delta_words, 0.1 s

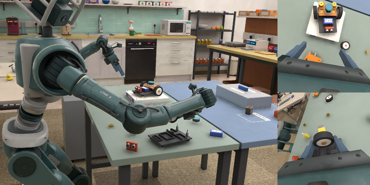R 158 427 1179, -51 58 63, 84 19 50, 62. L -107 349 1718, 47 87 17, 35 0 -94, 110. Base. Camera 535, 1 27 96, 100 -3 0

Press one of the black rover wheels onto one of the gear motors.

R up 1 tipaway 0 close 11 L right 0 B504491497
